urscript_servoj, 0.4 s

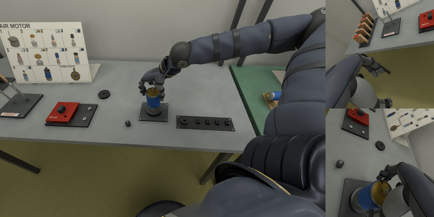R joints 122 62 -130 121 77 -41 33, 497 -223 117, -1 -1 -100, 86 50 -1, 65, tips 15 6 124, 24 86 125, 6 86 125, -10 40 66, -21 39 60. L joints 76 97 -59 120 85 -70 26, 435 431 222, 0 -1 -100, -100 0 0, 56, tips 15 -11 124, 24 -82 126, 7 -82 125, -10 -41 66, -21 -39 59. Torso joints 672. Base. Head -31 50. Camera 116 -40 529, 55 -33 -76, -52 -86 0
servoj([2.1300, 1.0886, -2.2719, 2.1068, 1.3420, -0.7114, 0.5819]) # right
rq_move(82) # right
set_thumb([0.015, 0.006, 0.124]) # right
set_index([0.024, 0.086, 0.125]) # right
set_middle([0.006, 0.086, 0.125]) # right
set_ring([-0.010, 0.040, 0.066]) # right
set_little([-0.021, 0.039, 0.060]) # right
servoj([1.3256, 1.6933, -1.0246, 2.0939, 1.4856, -1.2270, 0.4517]) # left
rq_move(107) # left
set_thumb([0.015, -0.011, 0.124]) # left
set_index([0.024, -0.082, 0.126]) # left
set_middle([0.007, -0.082, 0.125]) # left
set_ring([-0.010, -0.041, 0.066]) # left
set_little([-0.021, -0.039, 0.059]) # left
set_torso([0.672])
set_base([0.000, 0.000, 0.0000])
set_head([-0.5447, 0.8704])

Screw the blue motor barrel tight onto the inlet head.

servoj([1.9210, 1.1168, -2.0336, 1.9041, 1.9461, -0.7887, -0.4692]) # right
set_middle([0.006, 0.087, 0.125]) # right
set_little([-0.021, 0.039, 0.059]) # right
servoj([1.3263, 1.6929, -1.0235, 2.0923, 1.4867, -1.2285, 0.4504]) # left
